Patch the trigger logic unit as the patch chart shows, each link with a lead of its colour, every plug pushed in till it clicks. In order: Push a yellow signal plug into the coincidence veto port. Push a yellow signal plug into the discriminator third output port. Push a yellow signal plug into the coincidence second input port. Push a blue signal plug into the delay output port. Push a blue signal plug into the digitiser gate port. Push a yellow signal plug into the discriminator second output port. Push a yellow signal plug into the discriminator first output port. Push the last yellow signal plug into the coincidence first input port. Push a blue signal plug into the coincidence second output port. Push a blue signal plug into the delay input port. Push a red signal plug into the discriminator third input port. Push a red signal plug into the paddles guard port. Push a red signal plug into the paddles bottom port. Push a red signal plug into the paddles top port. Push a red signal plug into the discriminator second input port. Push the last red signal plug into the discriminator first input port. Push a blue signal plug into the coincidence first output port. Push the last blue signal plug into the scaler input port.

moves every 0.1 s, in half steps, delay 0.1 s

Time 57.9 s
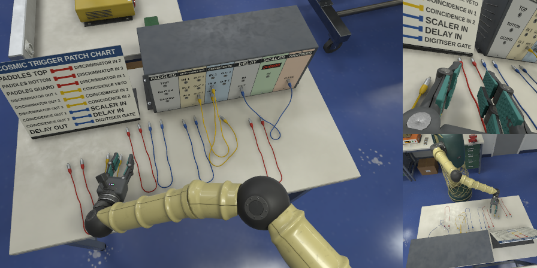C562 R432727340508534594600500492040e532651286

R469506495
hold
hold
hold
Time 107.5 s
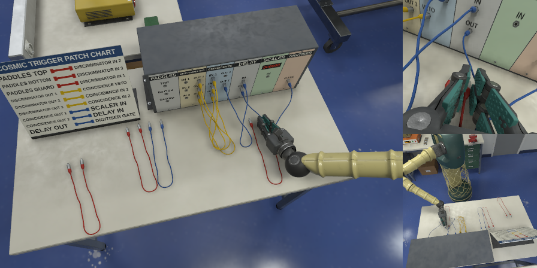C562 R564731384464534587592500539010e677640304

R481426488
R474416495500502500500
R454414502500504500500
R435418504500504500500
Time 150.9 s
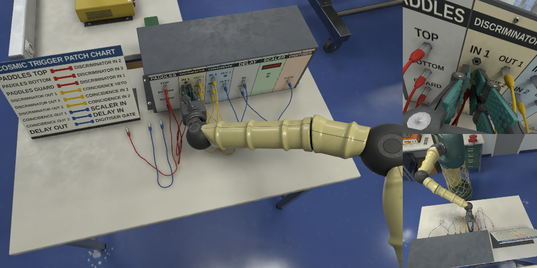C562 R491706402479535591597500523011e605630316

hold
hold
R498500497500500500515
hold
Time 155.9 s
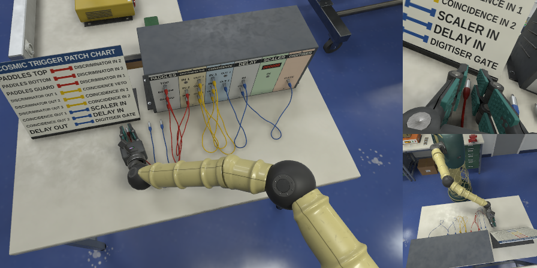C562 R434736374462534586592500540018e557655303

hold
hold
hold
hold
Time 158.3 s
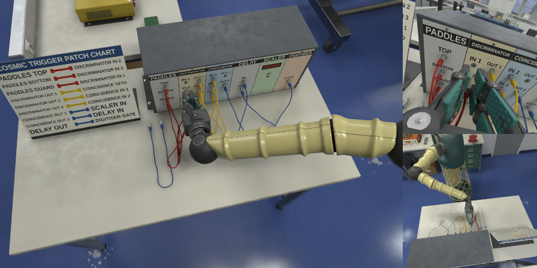C562 R495694386477534591597500524010e614621315

hold
hold
hold
hold
R496498498
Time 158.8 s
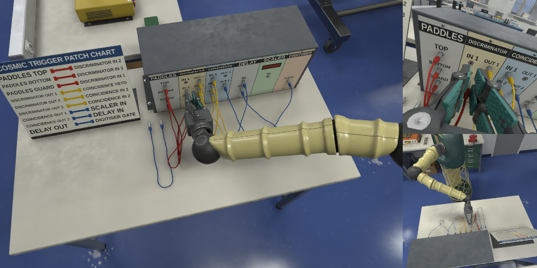C562 R496694386478534591597500524010e615621315

hold
R496498498
hold
hold
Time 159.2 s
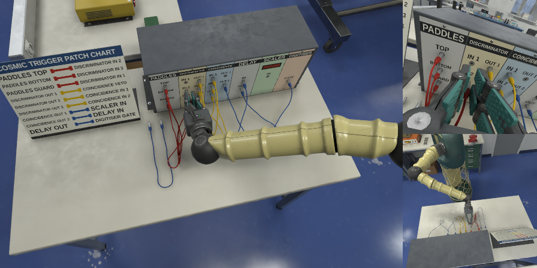C562 R495694386478534591597500524010e614621315

hold
R494500522
R490498546
R488500554
R489500548
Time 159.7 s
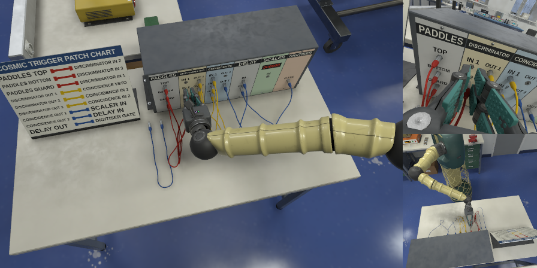C562 R493694392478534591597500524010e612622315

R493498535
R494496525
R493498520
R495498519
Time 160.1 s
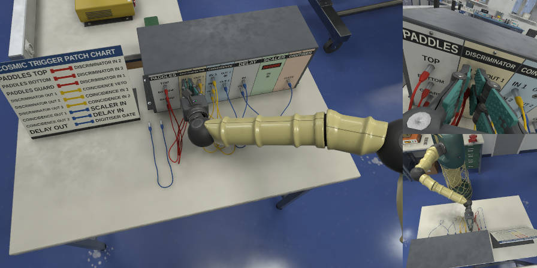C562 R492694400478535591597500524011e609623315

R496500516
R496500516
R496500512
hold
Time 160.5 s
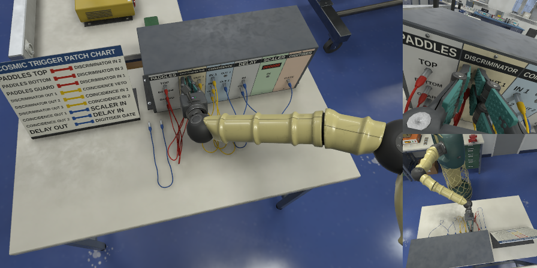C562 R492694401478535591597500524010e608624315

R499500503
R500500496
hold
R500500496
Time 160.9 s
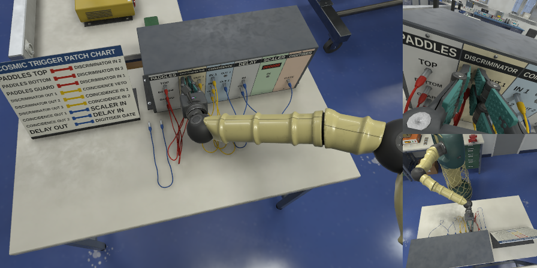C562 R492694401478534591597500524010e609624316

hold
hold
R500500496500500500515
hold
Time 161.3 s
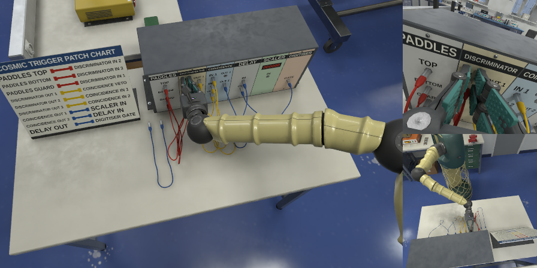C562 R492694401478534591597500524010e609624316

hold
hold
R501492495
R503478489
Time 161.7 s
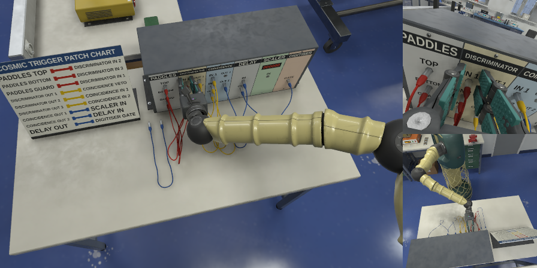C562 R492694401478534591597500524026e609623316

R500468472
R493462449500502500500
R473470435500504500474
R443482432500506500500
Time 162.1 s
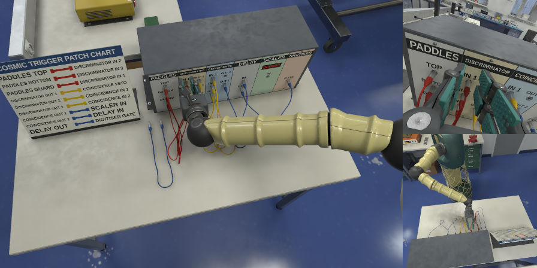C562 R491687393478534592597500523026e609619314

R420500440500508500500
R406510456500508500500
R411528472499508498500
R429556482500508500500
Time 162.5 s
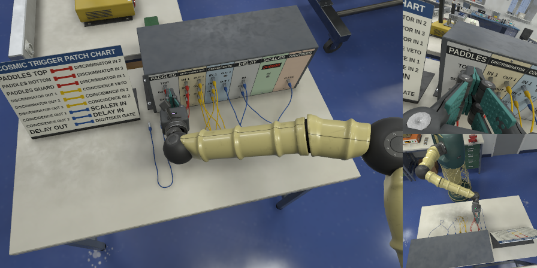C562 R474688382483534592598500518000e590620312

R448584487500506500500
R466600490502506499500
R476606495502506499500
R480608498500506500500
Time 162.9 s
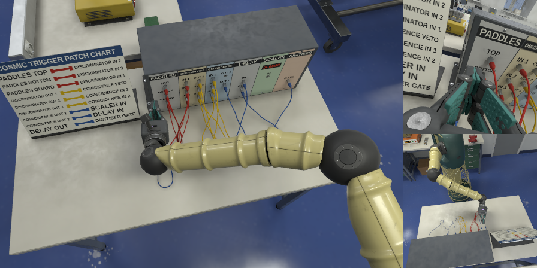C562 R464707380488534593599500512000e574633310

R485604502
R494594506501502502500
R508568509
R522538506500500500500
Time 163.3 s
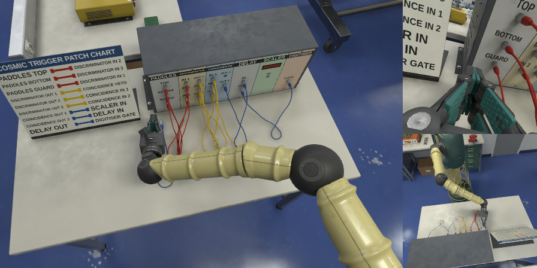C562 R461726380491534594600500509000e568644308

R523512503500500500536
R512500500
hold
hold
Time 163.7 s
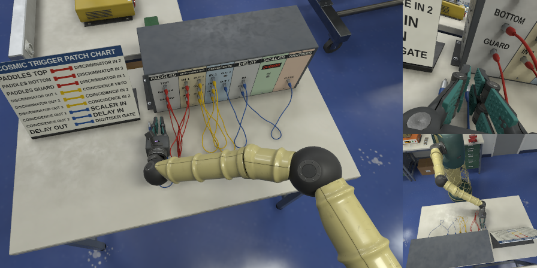C562 R464731381491534594600500509034e569647309

hold
R503498501
hold
hold
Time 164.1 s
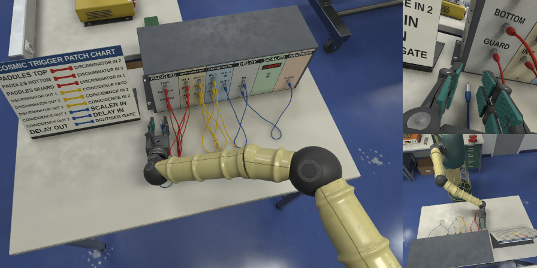C562 R465731381491534594600500509036e569647309

R499500498
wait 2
R502502503500500500495
R505508509
R506516510500502500500
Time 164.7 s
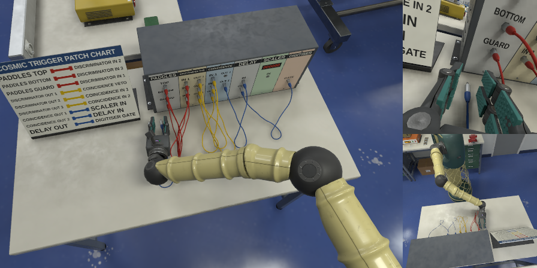C562 R465732382491534594600500509031e570648309

R505520509
R502518503
R502514499
hold
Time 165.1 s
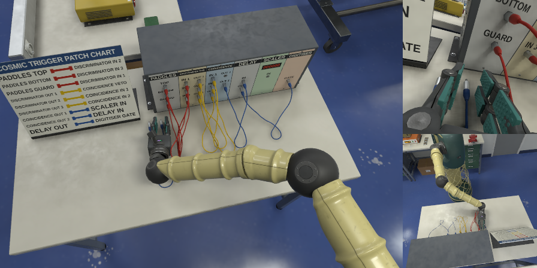C562 R466736384492534594600500508031e569650309

hold
R499502498499500498469
hold
hold
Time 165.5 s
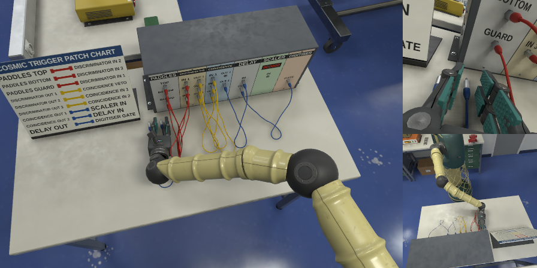C562 R466736383492534594600500508018e569650309

hold
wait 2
R500500500500500500500
R495492499
R487480498
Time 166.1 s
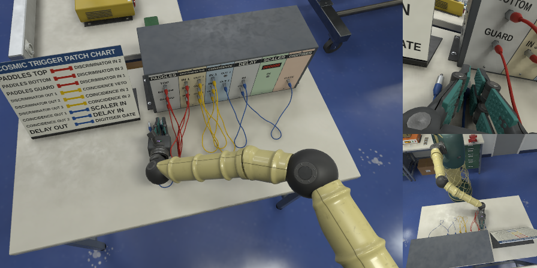C562 R465736383492534594600500508011e569650309

R477462497
R471446494
R480428493
R494414494
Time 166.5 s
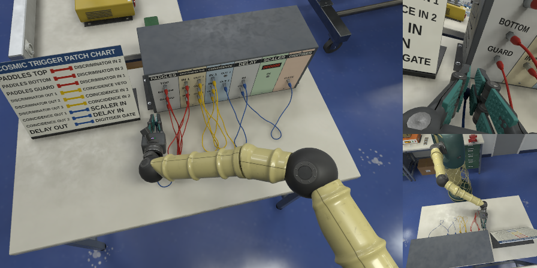C562 R460725382492534594600500508011e567644308

R509404492
R514402489500498500500
R521398488500496500500
R527396491500494500500
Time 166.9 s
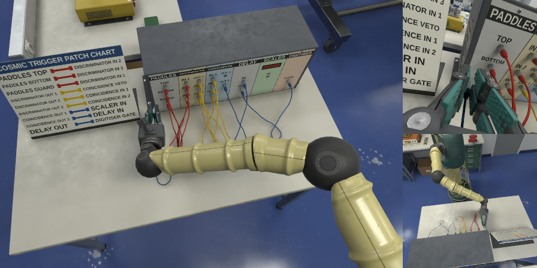C562 R463704380490534593599500510011e576630310

R540406501500494500500
R558422512500494500500
R580452520500494500500
R596478524500496500500
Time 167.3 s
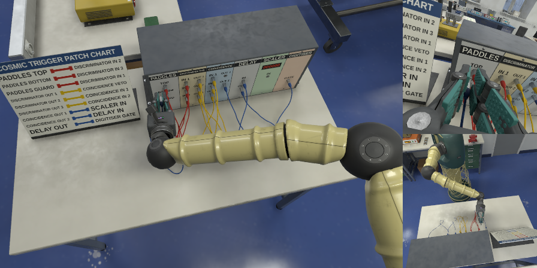C562 R476687382486534593599500515011e593619312

R604494526500496500500
R606498525500496500500
R606498525500494500500
R608500524500494500500
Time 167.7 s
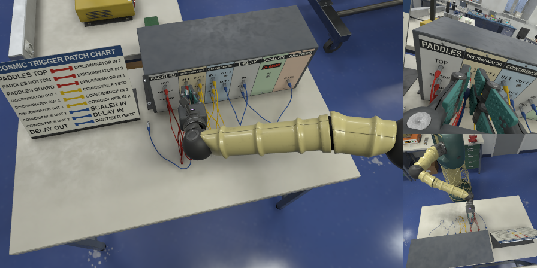C562 R498686388482534592598500519011e617618315

R607502523500494500500
R606506521500496500500
R599516518500496500500
R588530515
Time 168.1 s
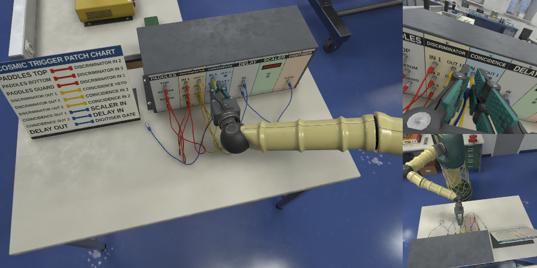C562 R521688392478534591597500523011e641621313

R563534509500498500500
R538530505
R518516503
hold
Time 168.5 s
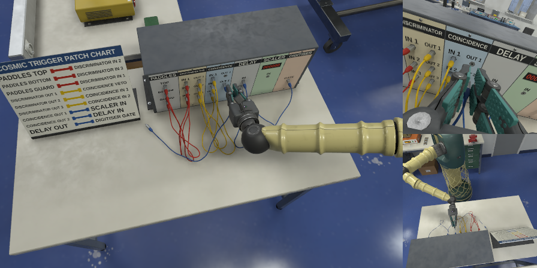C562 R531694394477534591597501524011e650625312

hold
hold
hold
R496498498
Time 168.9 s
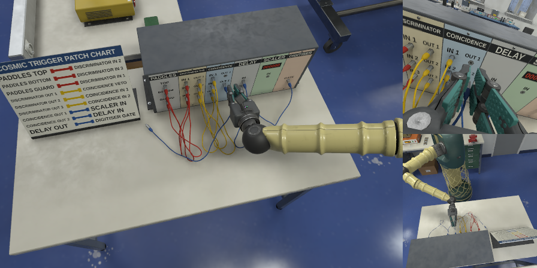C562 R532694394478534591597500524011e650625312

R496498498
R496498512
R491498536502500499500
R486500550
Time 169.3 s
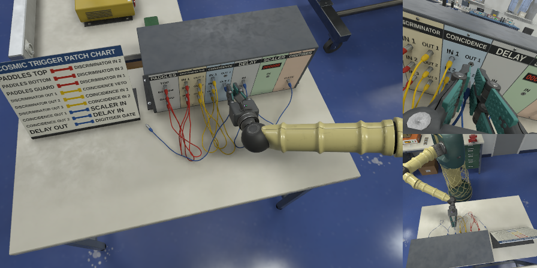C562 R530694398478534591597500524011e648625313

R486500550
R490498541
R492496530
R494496522
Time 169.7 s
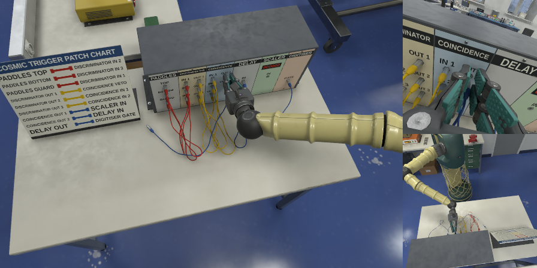C562 R528694407478534591597500523011e643625314

R494498517
R494498517
R494500517
R495500515
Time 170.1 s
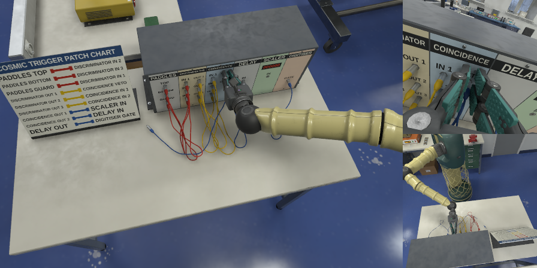C562 R527694410478535591597500523011e641625314

hold
R497500507
R497500499
R498500497
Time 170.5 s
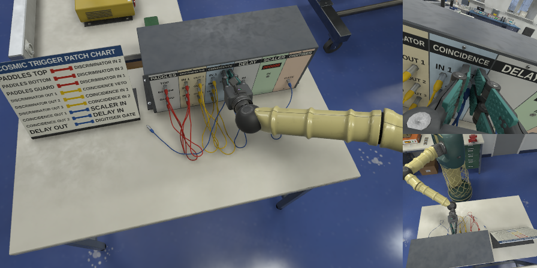C562 R527694410478534591597500523011e641625314

R498500497
hold
hold
R498500497500500500515
hold
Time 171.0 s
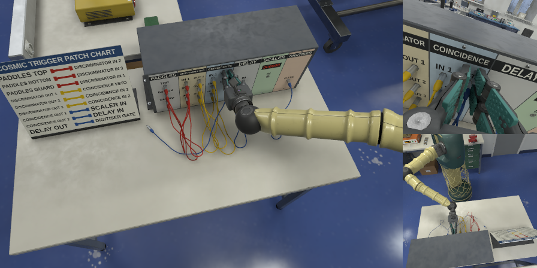C562 R527694410478534592597500523011e641625314

hold
hold
R503498498
R504490495
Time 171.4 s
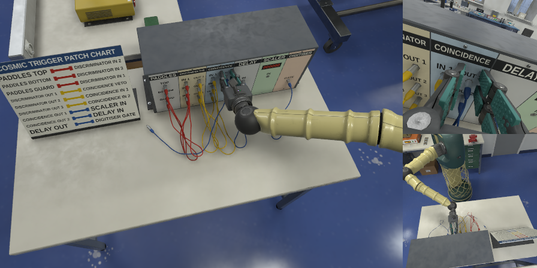C562 R527694409478534592597500523026e641625314

R504476488
R495466468500498500500
R486462445500496500514
R466472432500492500500e503476493
